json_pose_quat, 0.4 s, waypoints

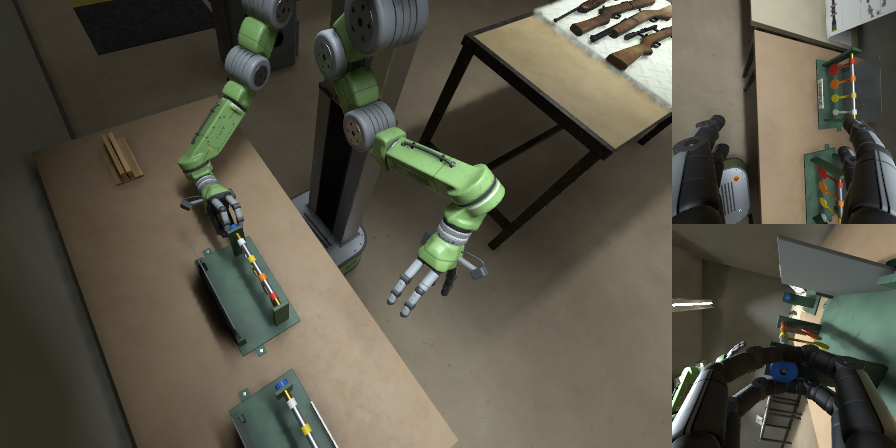R 432 167 128, 7 100 0, 24 -2 -97, 0, tips 19 -5 130, 18 3 131, -18 6 130, -18 -3 130. L 217 589 260, 43 27 -86, 90 -13 41, 126, tips 18 74 147, 18 -74 147, -18 -74 147, -18 74 147. Base. Camera 574 616 948, -39 -33 -86, -78 61 12
{"right": {"position": [0.432, 0.167, 0.128], "rotation": [0.696, -0.706, -0.061, -0.112], "gripper": 0.000, "thumb": [0.019, -0.005, 0.130], "index": [0.018, 0.003, 0.131], "middle": [-0.018, 0.006, 0.130], "ring": [-0.018, -0.003, 0.130]}, "left": {"position": [0.217, 0.589, 0.260], "rotation": [0.050, 0.705, 0.658, 0.260], "gripper": 0.126, "thumb": [0.018, 0.074, 0.147], "index": [0.018, -0.074, 0.147], "middle": [-0.018, -0.074, 0.147], "ring": [-0.018, 0.074, 0.147]}, "base": [0.000, 0.000, 0.000]}

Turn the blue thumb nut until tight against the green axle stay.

{"right": {"position": [0.433, 0.167, 0.127], "rotation": [0.677, -0.658, 0.258, 0.205], "thumb": [0.019, 0.007, 0.121], "index": [0.018, -0.015, 0.117], "middle": [-0.018, -0.013, 0.117], "ring": [-0.018, 0.015, 0.117]}}
